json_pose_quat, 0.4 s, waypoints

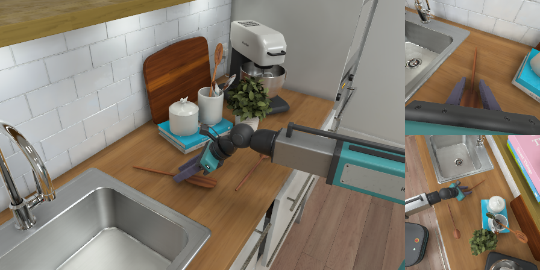R 727 484 17, 50 50 -71, 70 -71 0, 41. Camera 7 829 692, 72 -43 -55, -50 -87 3
{"arm": {"position": [0.727, 0.484, 0.017], "rotation": [0.147, -0.855, -0.350, -0.354], "gripper": 0.041}}

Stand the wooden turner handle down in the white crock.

{"arm": {"rotation": [0.147, -0.855, -0.349, -0.353], "gripper": 0.001}}
